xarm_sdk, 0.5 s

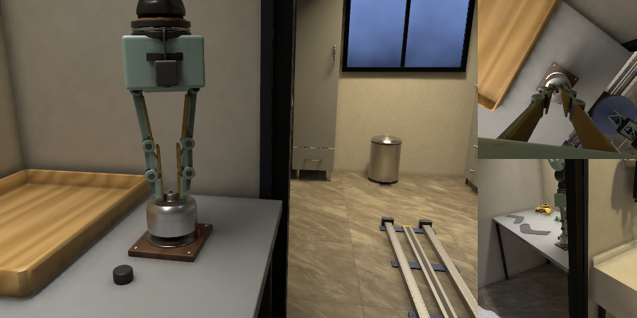R 820 -58 887, 0 0 -100, -90 -43 0, 25. Base. Camera 579 557 1108, 19 -95 -26, -98 -20 -1
arm.set_servo_cartesian([820.1, -57.9, 887.3, 179.8, 0.0, -64.6])
arm.set_gripper_position(119)
base.move(0.0, 0.0, 0.0)

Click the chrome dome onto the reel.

arm.set_servo_cartesian([820.0, -57.9, 871.1, 180.0, -0.1, -64.6])
arm.set_gripper_position(66)
base.move(0.0, 0.1, 0.0)
